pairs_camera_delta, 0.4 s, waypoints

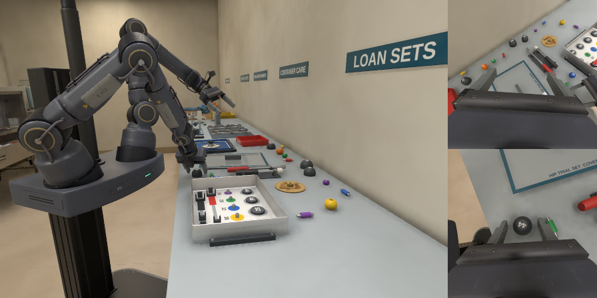R -113 89 1089, 15 65 75, 98 2 -22, 64. L 9 -188 1199, 72 67 -19, -55 38 -75, 110. Base. Camera 366, -3 -97 -24

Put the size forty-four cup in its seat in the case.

R: position x=+0 y=+8 z=+2 | L: position x=+0 y=+0 z=+0 rotation rx=+0.0 ry=+0.0 rz=-0.1 | base forward=+0 left=+0 turn_left=+0.0
